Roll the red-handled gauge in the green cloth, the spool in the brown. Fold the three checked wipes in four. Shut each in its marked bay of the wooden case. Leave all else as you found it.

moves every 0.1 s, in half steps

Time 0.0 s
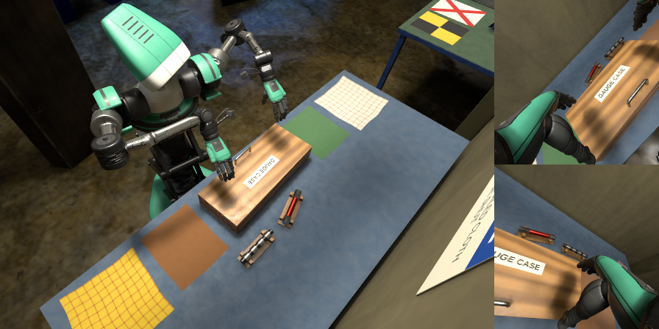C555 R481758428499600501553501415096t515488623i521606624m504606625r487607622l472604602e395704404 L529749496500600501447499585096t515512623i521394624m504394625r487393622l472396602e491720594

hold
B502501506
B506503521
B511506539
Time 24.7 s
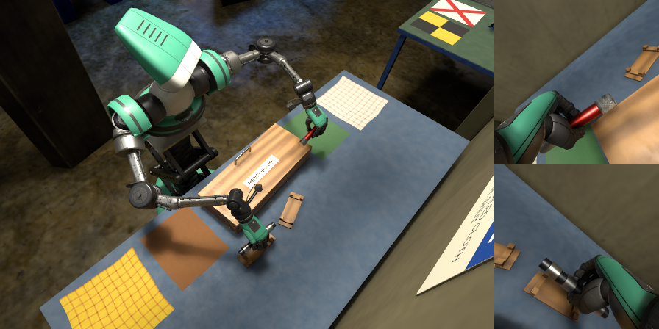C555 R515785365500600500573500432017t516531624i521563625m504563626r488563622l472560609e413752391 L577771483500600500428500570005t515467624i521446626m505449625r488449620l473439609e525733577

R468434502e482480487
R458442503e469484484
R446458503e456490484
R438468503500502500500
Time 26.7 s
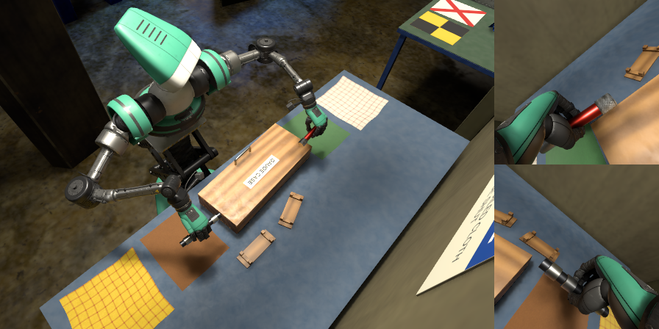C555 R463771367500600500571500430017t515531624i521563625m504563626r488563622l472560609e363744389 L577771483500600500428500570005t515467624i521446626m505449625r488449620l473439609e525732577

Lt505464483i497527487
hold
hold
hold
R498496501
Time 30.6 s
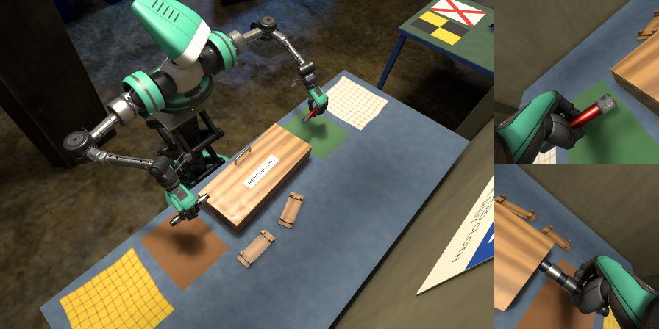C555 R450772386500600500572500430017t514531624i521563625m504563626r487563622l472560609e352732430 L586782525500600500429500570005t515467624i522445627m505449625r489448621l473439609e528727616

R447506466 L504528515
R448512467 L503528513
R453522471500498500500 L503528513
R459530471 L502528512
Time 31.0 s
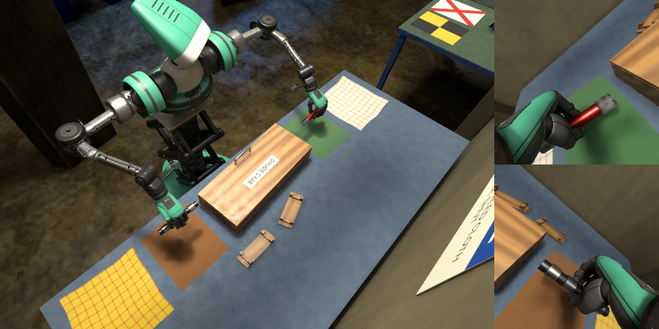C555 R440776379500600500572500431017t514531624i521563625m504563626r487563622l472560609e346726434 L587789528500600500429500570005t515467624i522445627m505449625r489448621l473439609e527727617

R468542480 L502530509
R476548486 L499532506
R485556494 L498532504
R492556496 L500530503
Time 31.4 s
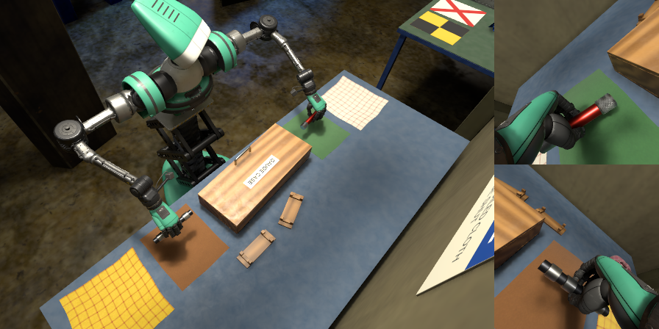C555 R435786376500600500572500431017t514531624i521563625m504563626r487563622l472560609e345725435 L587796529500600500429500570005t515467624i522445627m505449625r489448621l473439609e527728617

R497558500 L500530503
R498558501 L498530501
R498554501 L498530501
R498548501 L498526501
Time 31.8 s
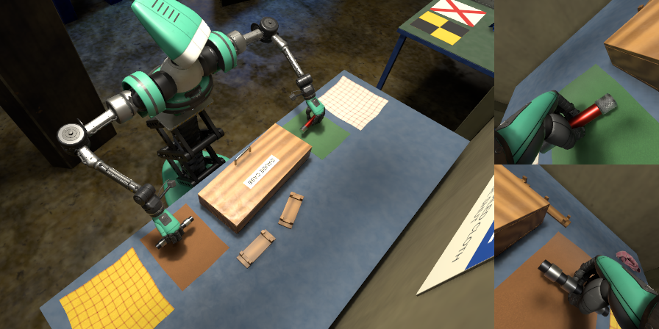C555 R434800375500600501572501431017t514530624i521563625m504563626r487563622l472560609e347728434 L587803529500600500429500570005t515467624i522445627m505449625r489448621l473439609e528730616

R501536502 L498520501
R500528503 L498514501
R498516501t500526490r501495498 L498508501
R498508501 L498504501
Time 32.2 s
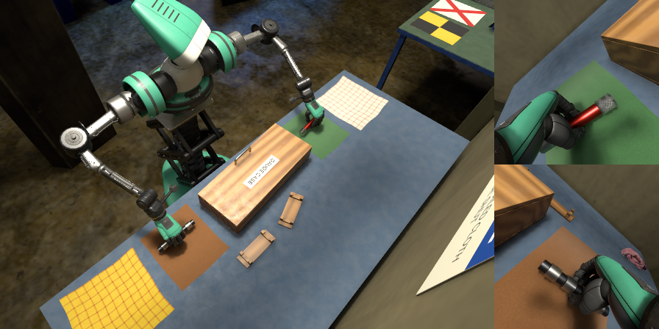C555 R434807375500600500572500431017t514530624i521563625m504563626r487563622l472560609e348731433 L587807529500600500429500570005t515467624i522445627m505449625r489448621l473439609e529732615

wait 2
R498494501
L500496503
hold
Lt505465484i497530485m499500500
hold
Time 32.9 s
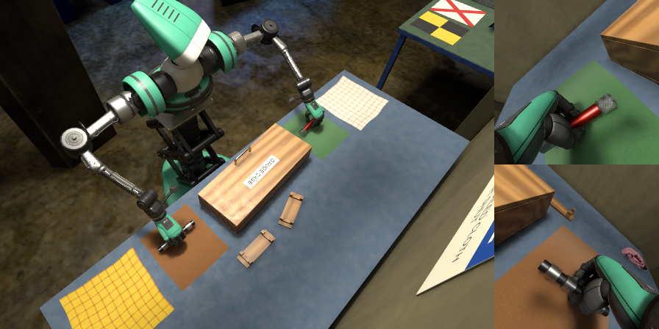C555 R434808375500600500572500431017t514531624i521563625m504563626r487563622l472560609e348731433 L587808529500600500429500570005t515467624i522445627m504449625r489448621l473439609e529732615

L498498501
hold
hold
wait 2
L498498501
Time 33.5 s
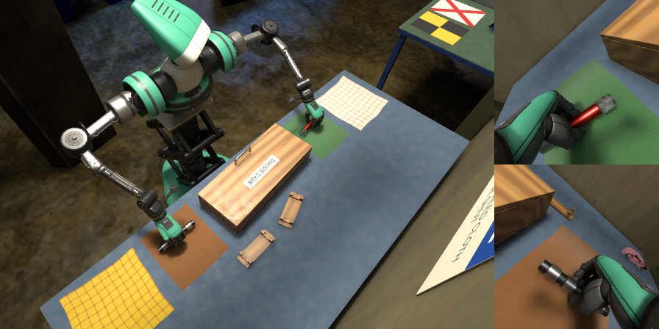C555 R434808375500600500572500431017t514531624i521563625m504563626r487563622l472560609e348731433 L587808529500600500429500570005t516467624i521445627m503449625r489448621l473439609e529732615

L498502501
L498504501
L498496501t505460480i497528487m501509495r500503499l499500500
hold
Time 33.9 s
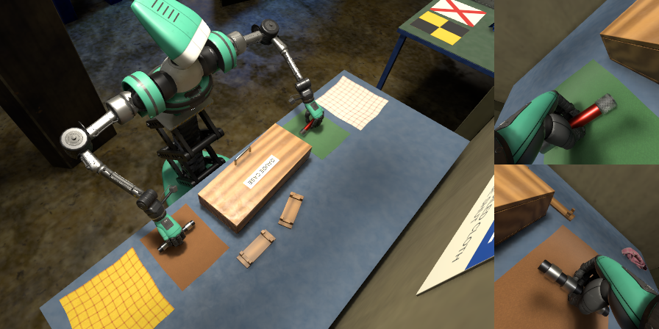C555 R434808375500600500572500431017t514531624i521563625m504563626r487563622l472560609e348731433 L587808529500600500429500570005t515467624i521445627m504449624r488448621l473439609e529732615

hold
hold
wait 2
L500496503
R498496501t501526490
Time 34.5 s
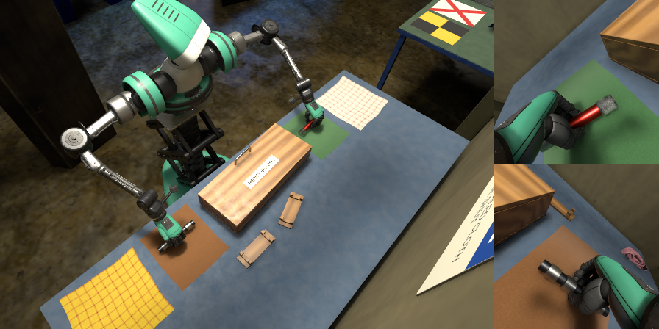C555 R434808375500600500572500431017t514531624i521563625m504563626r487563622l472560609e348731433 L587808529500600500429500570005t515467624i522444627m503450624r488448621l473437609e529732615

R500500503
R500502503
R500502503
R501502502
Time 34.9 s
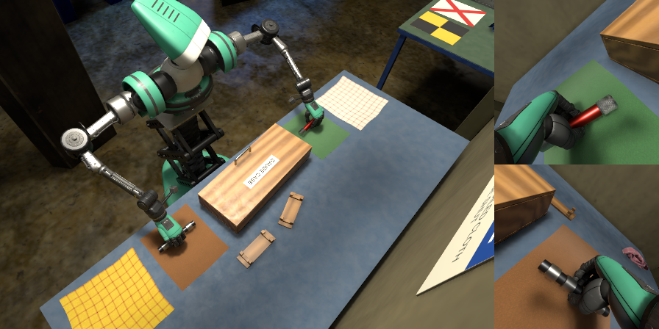C555 R434809376500600500572500431017t515531624i521563625m504562626r488563621l472560609e348731433 L587808529500600500429500570005t515467624i522444627m503450624r488448621l473437609e529732615

R500504503t503529489i500485495m500490496r500497499l500498500
R498494501
hold
hold
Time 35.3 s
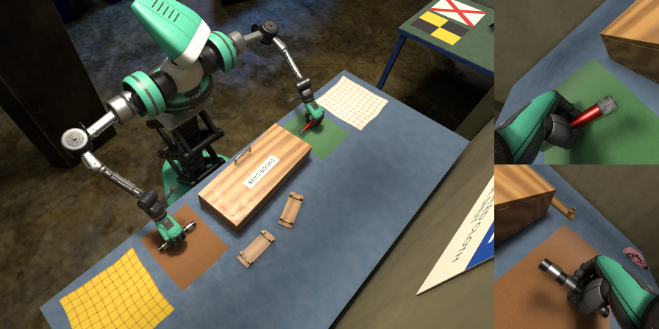C555 R434809376500600500573500431016t516531624i522563625m503562626r487563621l472558609e348731433 L587808529500600500429500570005t515467624i522444627m503450624r488448621l473437609e529732615

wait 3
R500498500t502528489 L498498501t505462481i497523490m501506496
Rt501518494i499491497m501496498r500501500l500505501 Lt503473489i498516493m500499498r499497500l500498500
R498500501t500500498i499503499m501506499r500506500l499510501 Lt501496498i499497498m500487501r499487501l499494501
Rt499489500i499510500m501509500r500509500l500514500 L500498500t500511501i499486499m499479502r499482501l501493500
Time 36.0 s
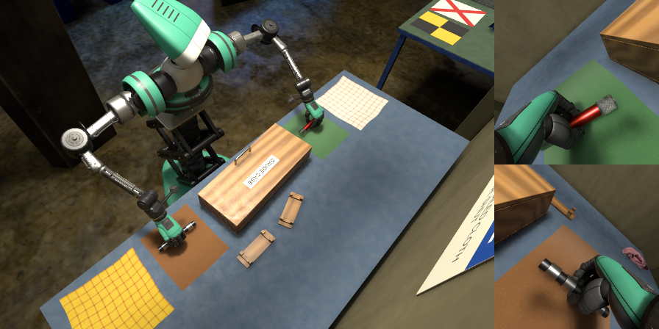C555 R434809376500600500572500431018t516531624i521564625m504564625r487565622l472563610e348732433 L587808529500600500429500570006t514466623i522443627m503446624r487444621l472434609e529732615

Rt499487500i500511500m500511500r500510500l501509500 Lt501514501i499484499m500482501r500486500l501493500
R500498500t499487501i500511501m500511501l501509499 Lt500516502i499483499m501487501r500490500l500492500
Rt500495500i500504500m500505500l501506499 Lt500508500i500491499m501495500l499495500
Rm500501500 Lt500501500i500498500m501499500
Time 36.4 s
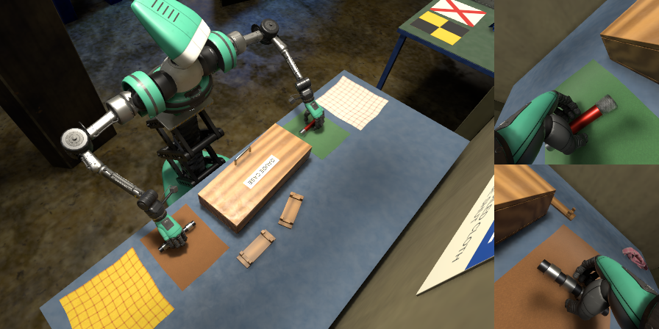C555 R434809376500600500572500431043t515518624i521576626m504576626r487575622l473575609e348732433 L587808529500600500429500570040t515481625i521425625m504427625r487428622l473425609e529732615

Rt500501500i500498500l500502500 Li500502500
Rt500501500i500499500
Li500502500
Lt500499500
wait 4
Rm500499500
hold
hold
hold
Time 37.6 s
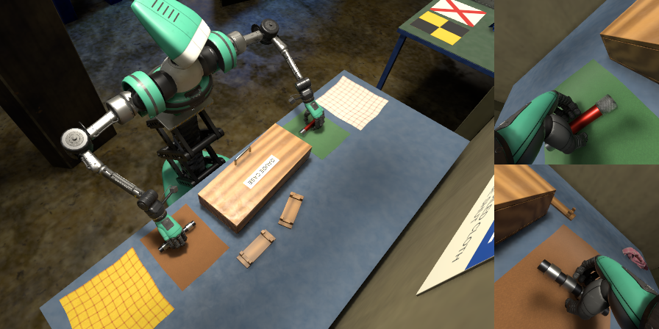C555 R434809376500600500572500431040t515519624i521574625m504574625r487575622l472577609e348732433 L587808529500600500429500570036t515479624i521428625m504428625r487428622l472425609e529732615

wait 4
R500502500 L499500498
L500500497
hold
hold
L500498500
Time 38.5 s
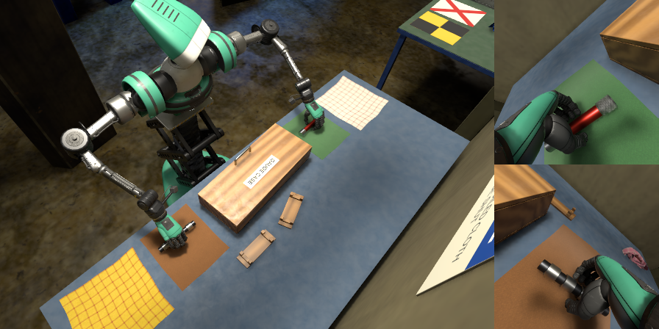C555 R434809376500600500572500431040t515519624i521574625m504574625r487575622l472577609e348732433 L587808529500600500429500570036t515479624i521428625m504428625r487428622l472425609e529732615

R499498498 L500494500
R499492498t500501500 L500488500
R500480500 L500476500
R500468500 L500466500
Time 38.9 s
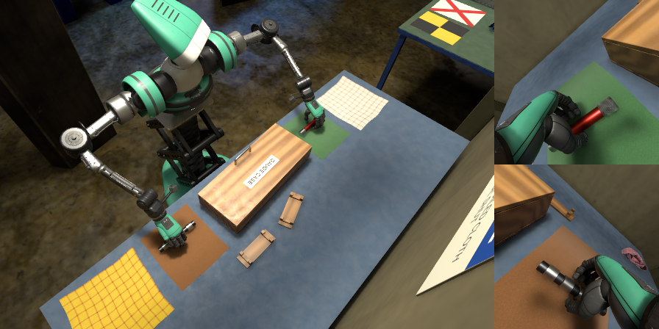C555 R434806376500600500572500431040t515519624i521574625m504574625r487575622l473577609e348731433 L587805529500600500429500570036t515479624i521428625m504428625r487428622l472425609e529731615

R500460500 L498456501
R500456500 L495454504
R497456505 L489456512
R492460509 L479464519499500498500
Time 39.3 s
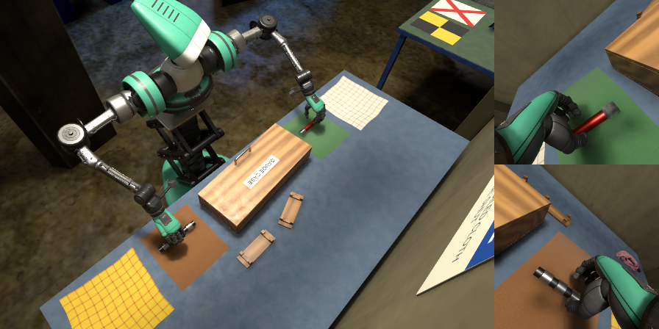C555 R434798376500600500572500431040t515519624i521574625m504574625r487575622l472577609e347728434 L586796530500600500429500570036t515479624i521428625m504428625r487428622l472425609e527727617

R483468517499500498500 L471476528497500497500
R475478526497500497500 L465490533496500498500
R468490531 L464500535496500498500
R468496531497502497500 L465504536497500497500
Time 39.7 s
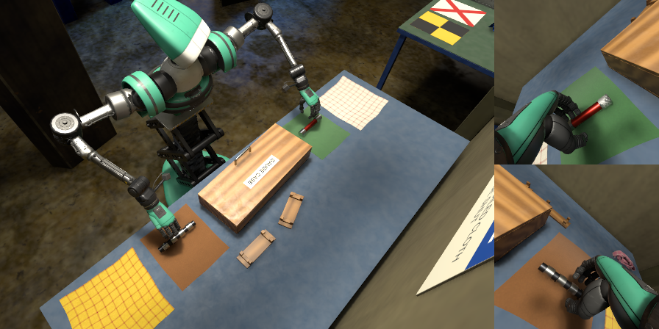C555 R429794381501600498572498431040t515519624i521574625m504574625r487575622l472577609e343719439 L579794537503600497429504570036t515479624i521428625m504428625r487428622l472425609e521716622

R468500531 L467512532497500497500
R468500531499500498500 L470520530
R471502528499500498500 L476528522
R476500524 L486530514
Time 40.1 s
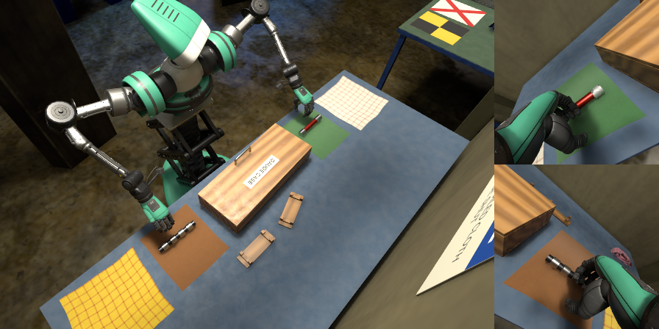C555 R423794387503600497572495430040t515519624i521574625m504574625r487575622l472577609e339711445 L573799542504600496429505570036t515479624i521428625m504428625r487428622l472425609e516710624

R484500518499502498500 L492526509
R490500510 L497516505
L497506503
R498500501 L498502501
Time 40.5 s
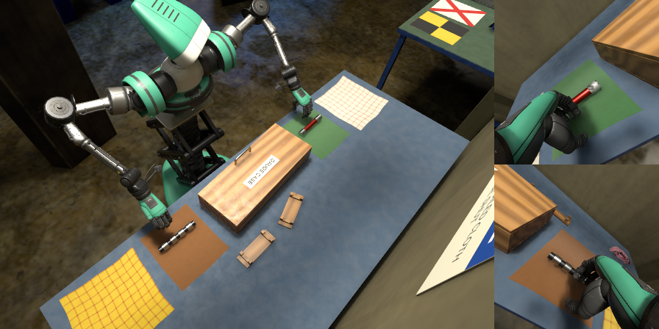C555 R421794389504600496571495430040t515519624i521574625m504574625r487575622l472577609e338708447 L572801543504600496429505570036t515479624i521428625m504428625r487428622l472425609e516711624

hold
hold
L502504499t500498500i500501500r500502500l500503500
L502508499t501488498i500506499m500503499
L500516497501500502500t500497500i500501500m500501500l500502500
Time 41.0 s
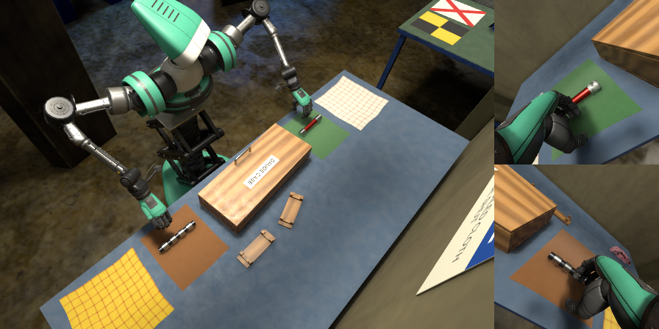C555 R421794389503600496571495430040t515519624i521574625m504574625r487575622l472577609e338708447 L572802543504600496429505570032t516476624i521429625m504428625r487429622l472427609e517712624

L500520497t501488497i500506499m500504499
L500520497503500503500t499505501i500499501m500501501
L502518496
L502516496503500500500m500499501
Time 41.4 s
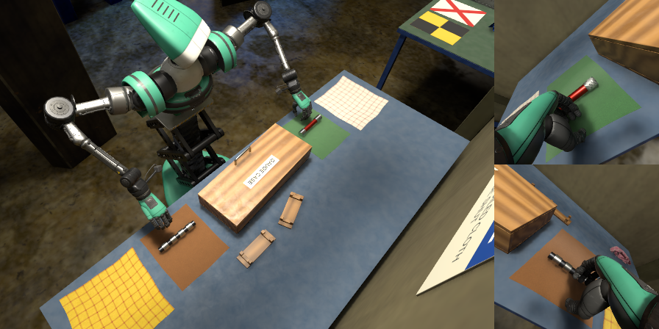C555 R421794389503600496571495430040t515519624i521574625m504574625r487575622l472577609e338708447 L573806542502600498429503570027t515473624i521431625m504431625r487430622l472428609e519715623

L500512497503500500500i500499500
hold
hold
hold
L500502500
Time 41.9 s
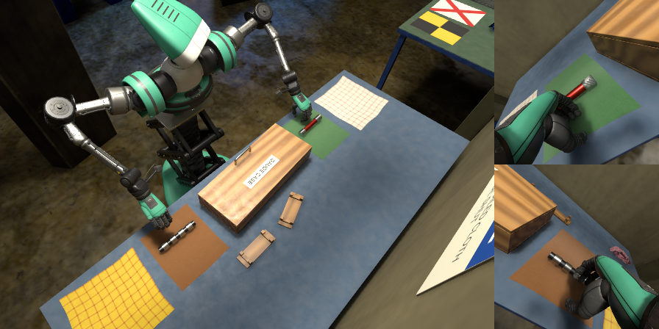C555 R421794389503600496571495430040t515519624i521574625m504574625r487575622l472577609e338708447 L573808542502600499429502570031t515476624i521430625m504430625r487430622l472428609e520716623

L500504500
L500504500
L501506502
hold
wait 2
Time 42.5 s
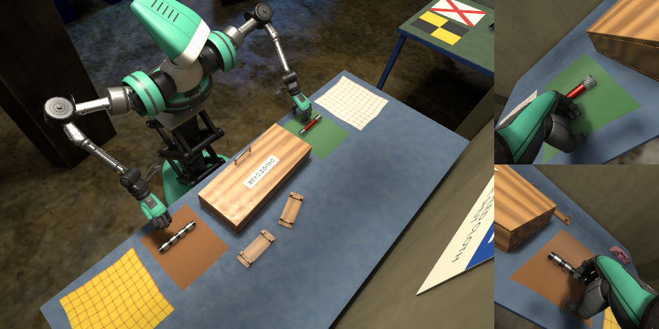C555 R421794389503600496571495430040t515519624i521574625m504574625r487575622l472577609e338708447 L573808542501600499429502570031t515476624i521430625m504430625r487430622l472428609e520716622

hold
Lt500499500
L500504500
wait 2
Lt501497500i500503500m500503500r500503500l500503500
L503504500t500495500i500505500m500505500r500506500l500505500
L503504497i500505500m500505500l500505500
L505506496i500505500m500505500r500506500l500505500
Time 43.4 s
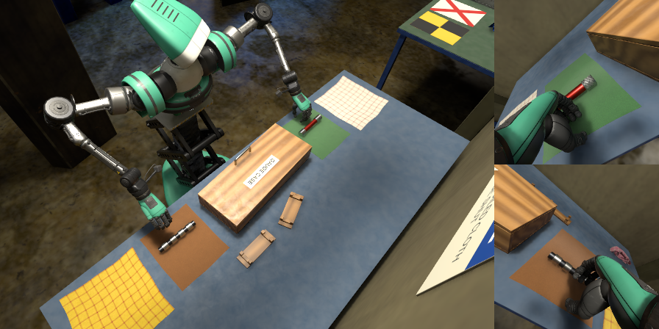C555 R421794389504600496571495430040t515519624i521574625m504574625r487575622l472577609e338708447 L573808542501600499429502570027t515476625i521435625m504434626r487434622l472432609e520717622

L506506495500500503500t500493500i500505500m500505500r500506500l500505500
L507506497i500505500m500505500r500506500l500505500
L507504497t501491499i500506500m500506500r500506500l500505500
L506504495t501488499i500506500m500506500r500506500l500505500
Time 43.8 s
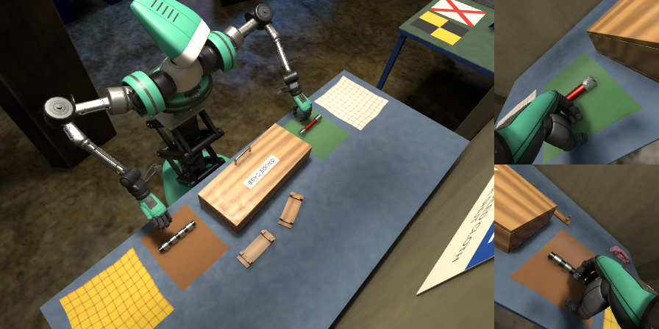C555 R421794389504600496571495430040t515519624i521574625m504574625r487575622l472577609e338708447 L573808541500600500429500570021t515476626i521440626m504440626r487441622l472438609e521717622

L506504495t500489499i500506500m500506500r500506500l500505500
L506504495500500500500t500491499i500506500m500506500r500506500l500505500
L506504495t500490499i500506500m500506500r500506500l500505500
L505506496t500491499i500506499m500506499r500506500l500505500
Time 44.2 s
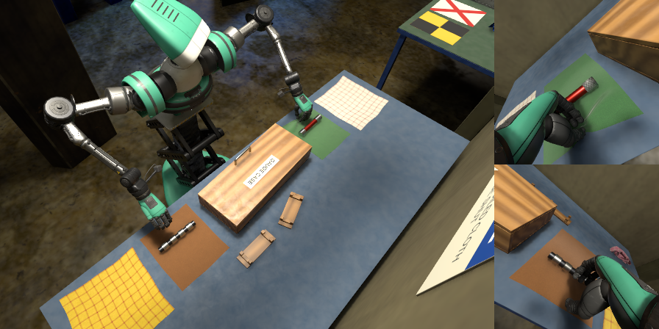C555 R421794389503600496571495430040t515519624i521574625m504574625r487575622l472577609e338708447 L574808540500600500429500570005t515467625i521448626m504448626r487449622l472444609e522718621

L503504497501500502500t500493500i500506499m500506500l500505500
L502506499t500492499l500505500
Lt500491499l500504500
Lt500491499l500503500
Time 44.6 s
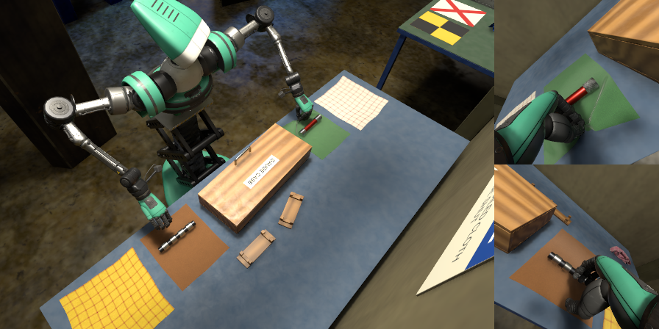C555 R421794389503600496571495430040t515519624i521574625m504574625r487575622l472577609e338708447 L575808539499600500429500570000t514463625i521453624m504452626r487453622l472450609e522719621

Lt501491499
hold
Lt502480492i499509496m500506497
Lt504466483i498516492m501510494
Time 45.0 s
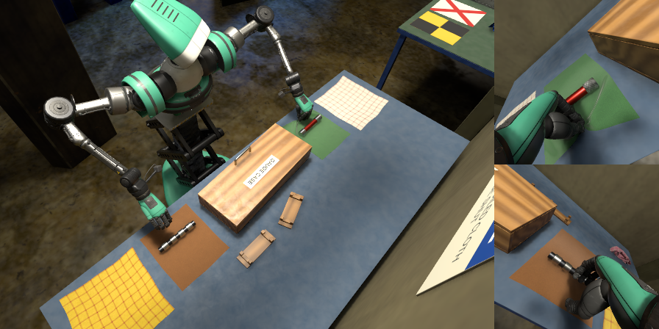C555 R421794389503600496571495430040t515519624i521574625m504574625r487575622l472577609e338708447 L575808540500600500429500570000t514460626i521453625m504453626r487453622l472451609e522719621

Lt507458475i497521489m501512493
L501504502t508460476
Lt508464478
hold
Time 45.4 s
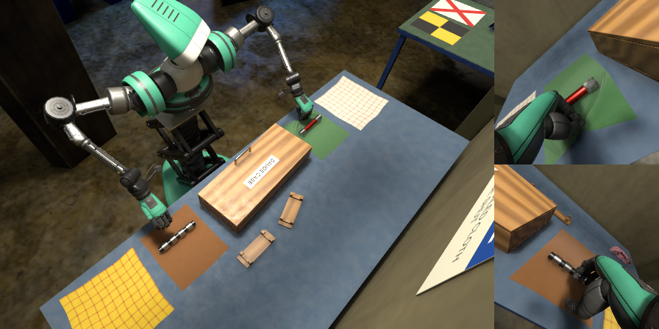C555 R421794389503600496571495430040t515519624i521574625m504574625r487575622l472577609e338708447 L575808540500600500429499570000t513453623i521454624m505453626r487453622l472451609e522719621

hold
L499502498
L499498498
L500490497
L503484497
L505478496499500498500
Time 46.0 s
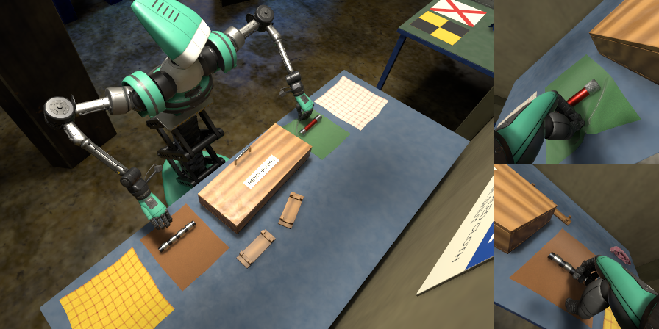C555 R421794389503600496571495430040t515519624i521574625m504574625r487575622l472577609e338708447 L575806539499600500429499570000t513453623i521454624m505453626r487453622l472451609e522718621

L506474495
L509474492501500502500
L512476490505500503500
L513480487507500505500t502504501i500496501m499497499r500496500l500497500
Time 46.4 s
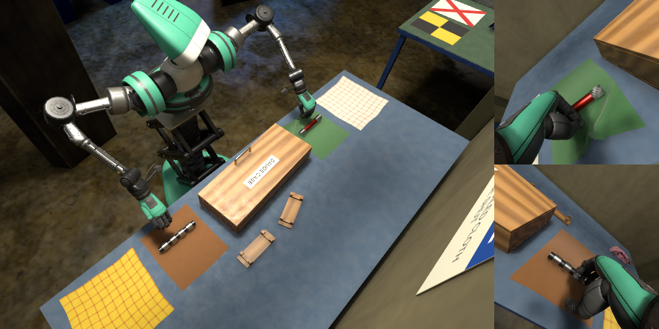C555 R421794389503600496571495430040t515519624i521574625m504574625r487575622l472577609e338708447 L577801538498600502429497570000t513453623i521454624m505452626r487453622l472451609e522718621

L513480484505500506500l500496500
L514480486505500506500
L511484488504500505500t504480492i498512495m500505497
L507490492503500503500t504478490i498513494
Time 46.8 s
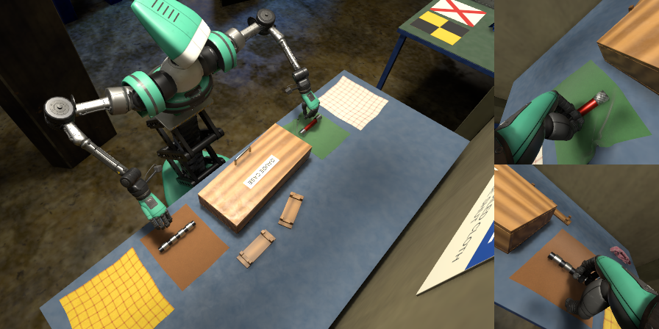C555 R421794389503600496571495430040t515519624i521574625m504574625r487575622l472577609e338708447 L580798535494600505429492570000t513453623i521449626m504450625r487449622l472447609e524722619

L503494495t503488495i499508497m500503499
L503496497501500502500t502501500i500502499m500501500
Lt501504500i501501500m500499500
Li500501500
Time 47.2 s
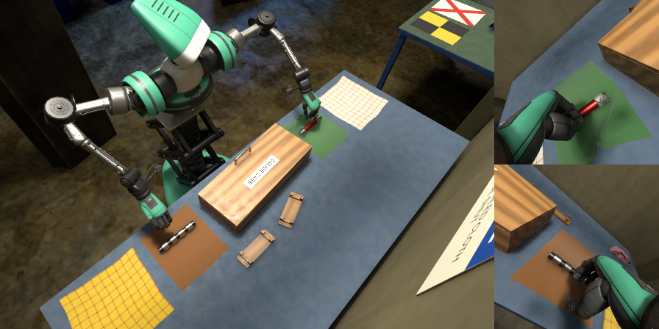C555 R421794389503600496571495430040t515519624i521574625m504574625r487575622l472577609e338708447 L580797535493600506429491570000t513454623i522448626m503449626r487449622l472447609e525723619

hold
R500498500 Li500501500
R503490500 L500498500t500507501i501495501m499494501r500494500l499494501
R504480499 L500496500500502500500t500519502i501484502m499482503r500489500l498486501
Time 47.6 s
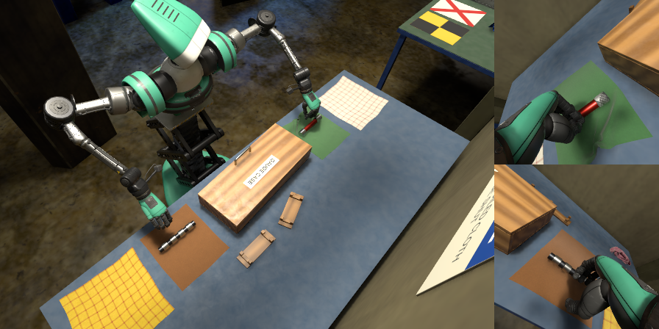C555 R421793389503600496571495430040t515519624i521574625m504574625r487575622l472577609e338708448 L580797535494600506429491570000t513458623i523448626m503446626r487446622l472444610e525723619

R509462498501500502500 L500492500497504500500t500526501i502478501m499480502r500478501l500479500
R515444496503500503500 L501488502497504500500i501479501m501481500r501483500l500486499
R520426496503500503500 L500484503497504500500t501512500i499485499m501490498r501488499l501492499
R528420500504498502500 L500482503497504500500t501504500i498494498r500495499l501495499
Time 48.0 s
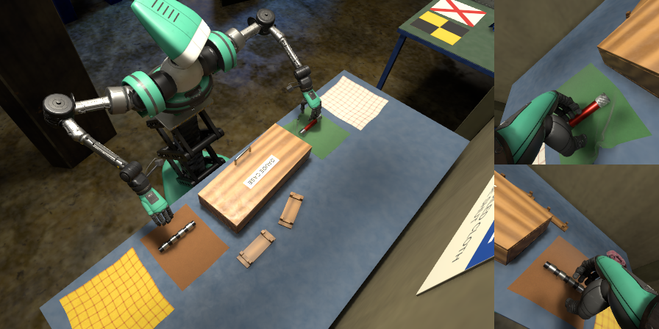C555 R425781389502600498571497430040t515519624i521574625m504574625r487575622l472577609e338706449 L580795535494600504431493572041t514481624i523425628m503425626r488427622l472427609e524722620

R541426513504498502500 L498480501496504501500
R553440527504496502500 L500480500496506501500
R560460542504494502500 L500482500t501499500
R564476551504494499500 L501482502498506501500i499501499m501501499
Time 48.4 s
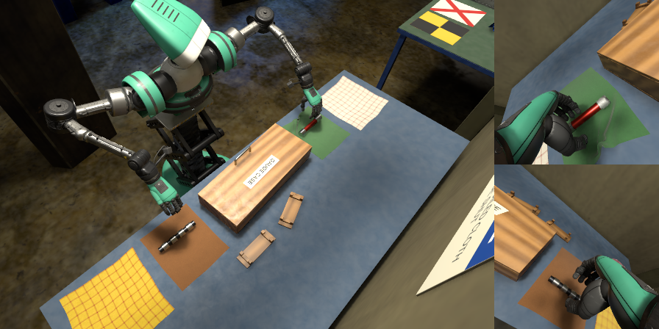C555 R435770395500600501574500432040t515519624i521574625m504574625r487575622l472577609e340709445 L580791535494600502434494575042t514482624i522425626m503425626r487425622l473424609e523720620

R566488557503494497500 L500482500497506503500
R566494557503494497500 L501482502496506501500
R568500558503492497500 L498482501496504501500
R566500560503492497500 L498482501496504501500
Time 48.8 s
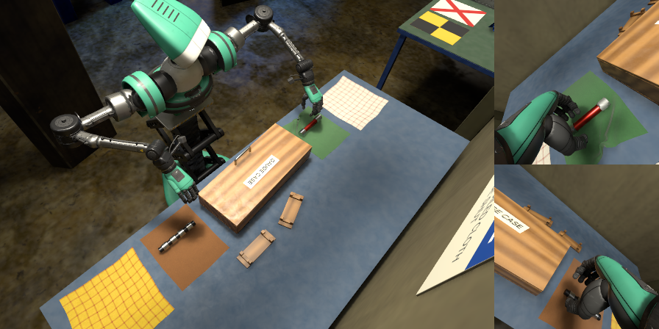C555 R449769407502600503577500436040t515519624i521574625m504574625r487575622l472577609e344719437 L580787535493600500437496577040t515481624i521426625m504426625r487425622l473424609e522719621

R566500560503494497500 L500482500496506501500
R566500560503494497500e560600454 L501482502497506500500
R568500558503492497500e573596459 L501482502497506500500
R569498560503492497500 L498482501496504501500
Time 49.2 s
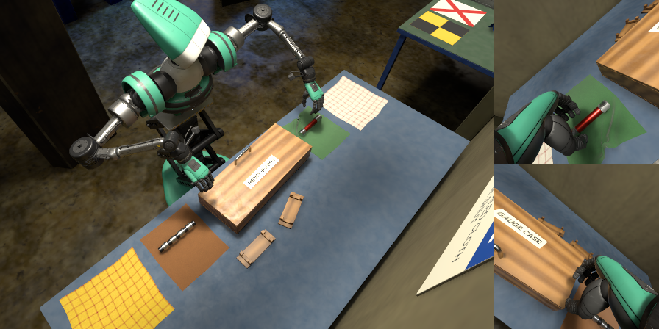C555 R463769419503600505580500440040t515519624i521574625m504574625r487575622l472577609e357739428 L580783535493600498440498580040t515481624i521426625m504426625r487425622l473424609e521717622

R567500561503494497500 L498482501497504503500
R567500561502494499500 L498482501497506503500
R566500560502492499500 L501482502497506500500
R565498558503492497500 L501484502497504500500
